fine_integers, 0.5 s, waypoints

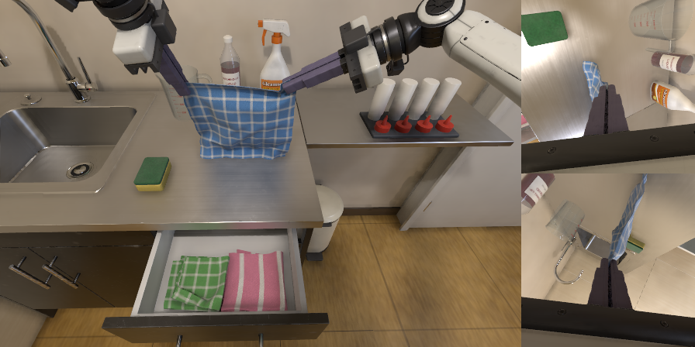R 635 -61 1138, 18 85 -50, -94 -1 -34, 2. L 632 163 1134, 44 -13 -89, 90 0 44, 2. Base. Head 0 46. Camera 151 0 1370, 70 0 -72, 0 -100 0
63549,-6103,113813,-16636,13560,5712,190,63191,16319,113389,19428,18851,3187,197,0,0,0,8,8007

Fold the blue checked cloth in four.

60488,-6192,111768,-16542,13985,6214,0,60300,16335,111307,19732,19250,2647,0,-39,-3,1,8,7992
